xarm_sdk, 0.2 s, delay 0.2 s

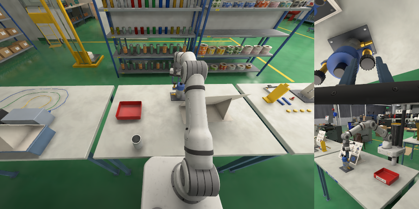R 762 -11 1038, 0 0 -100, 24 97 0, 35. Base. Head 0 49. Camera 2 150 1604, 66 0 -75, 0 -100 0
arm.set_servo_cartesian([762.4, -10.9, 1038.2, 179.8, 0.1, 166.1])
arm.set_gripper_position(274)
base.move(0.0, 0.0, 0.0)
head.move(-0.1, 48.6)

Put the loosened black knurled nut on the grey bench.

arm.set_servo_cartesian([762.4, -11.0, 1037.3, 179.6, -0.3, 114.6])
base.move(-0.1, 0.0, 0.0)
